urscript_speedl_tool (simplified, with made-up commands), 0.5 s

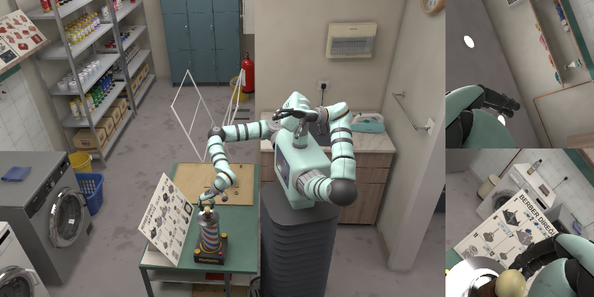R -139 1166 1190, 0 100 1, -100 0 9, 26, tips 7 20 104, 21 60 105, 5 57 105. L 179 629 1016, -70 21 -68, 69 44 -57, 81, tips 13 10 103, 18 -89 104, 3 -90 105. Base. Camera 2340, -3 57 82, 100 6 0

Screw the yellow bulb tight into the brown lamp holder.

right: speedl(in_tool([0.001, -0.001, 0.000, 0.00, 0.00, 0.00]), a=5)
right: rq_move(155)
right: set_thumb([0.001, -0.006, 0.000])
right: set_index([0.000, 0.002, 0.000])
right: set_middle([0.000, 0.008, -0.001])
left: speedl(in_tool([-0.001, 0.002, 0.001, 0.00, 0.00, 0.00]), a=5)
left: rq_move(0)
left: set_thumb([0.000, 0.000, 0.000])
left: set_index([0.000, 0.000, 0.000])
left: set_middle([0.000, 0.000, 0.000])
set_base([0.000, 0.000, 0.000])
